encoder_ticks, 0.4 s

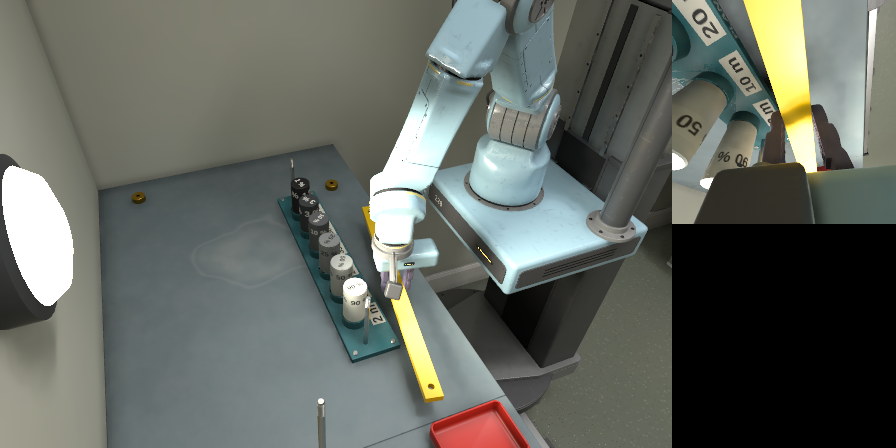R joints -38 37 -17 132 38 18 79, 403 155 59, 1 1 -100, -98 20 -1, 27. Torso joints 501. Camera 710 698 736, -27 -71 -65, -94 35 0
1614,2469,1851,3550,2483,2254,2951,27,501

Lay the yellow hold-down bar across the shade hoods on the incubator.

1564,2361,1699,3516,2283,2439,2939,17,501
